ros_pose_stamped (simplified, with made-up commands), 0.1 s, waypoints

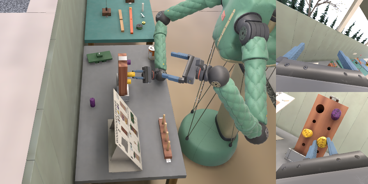R 710 79 143, 93 24 28, 1 -78 62, 31. L 614 617 692, 89 -45 -7, -43 -88 22, 110. Camera 856 1574 1527, -8 -69 -72, -100 8 4
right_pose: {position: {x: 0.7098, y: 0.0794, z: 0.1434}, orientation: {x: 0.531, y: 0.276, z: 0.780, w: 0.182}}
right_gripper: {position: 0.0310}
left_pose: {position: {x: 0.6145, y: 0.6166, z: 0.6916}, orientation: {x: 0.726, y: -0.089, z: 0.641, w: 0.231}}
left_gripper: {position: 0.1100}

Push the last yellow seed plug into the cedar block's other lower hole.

right_pose: {position: {x: 0.7241, y: 0.0800, z: 0.1445}, orientation: {x: 0.533, y: 0.277, z: 0.779, w: 0.181}}
right_gripper: {position: 0.0269}
left_pose: {position: {x: 0.6151, y: 0.6169, z: 0.6914}, orientation: {x: 0.726, y: -0.090, z: 0.642, w: 0.231}}
